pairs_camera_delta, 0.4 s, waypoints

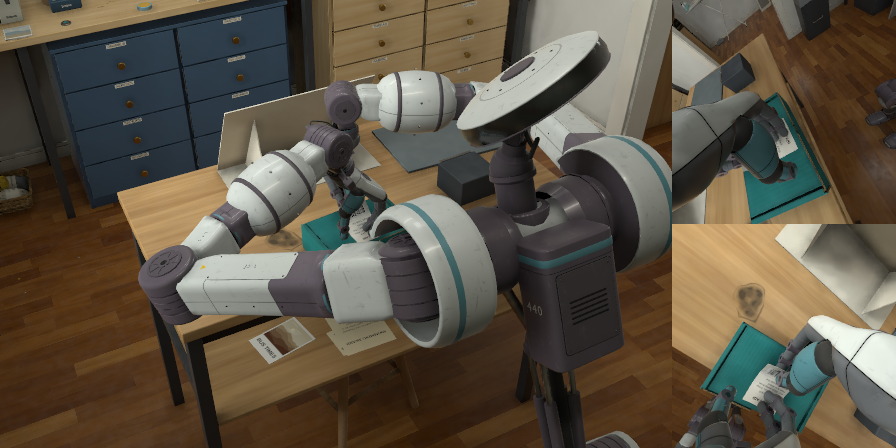R 34 -47 1882, 35 94 0, -36 14 92, 0, tips 21 46 153, 30 64 154, 6 66 154. L 52 14 1824, -17 84 52, -84 15 -52, 51, tips 21 -21 153, 30 -93 155, 6 -93 154. Base. Camera 2101, -2 -78 -62

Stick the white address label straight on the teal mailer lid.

R: position x=+0 y=-1 z=+1 rotation rx=-0.2 ry=-0.6 rz=-0.3 grip=+16 thumb thumb_x=+0 thumb_y=-7 thumb_z=+0 index index_x=+0 index_y=+14 index_z=+0 middle middle_x=+0 middle_y=+11 middle_z=+0 | L: position x=-1 y=+3 z=+2 rotation rx=-0.3 ry=-0.5 rz=+0.0 grip=+4 thumb thumb_x=+0 thumb_y=+0 thumb_z=+0 index index_x=+1 index_y=-3 index_z=+0 middle middle_x=-1 middle_y=-4 middle_z=+1 | base forward=+0 left=+0 turn_left=+0.0
